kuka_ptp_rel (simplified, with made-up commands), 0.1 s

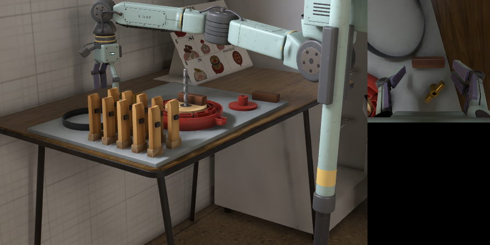R joints 3 96 -88 44 -87 96 -40, 876 223 74, -1 0 -100, 99 -16 -1, 101. Torso joints 570. Camera -679 1269 554, 72 -63 -30, -66 -75 -1

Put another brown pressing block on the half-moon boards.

PTP_REL {A1 -0.05, A2 -0.04, A3 -0.02, A4 -0.07, A5 -0.01, A6 -0.03, A7 -0.02}
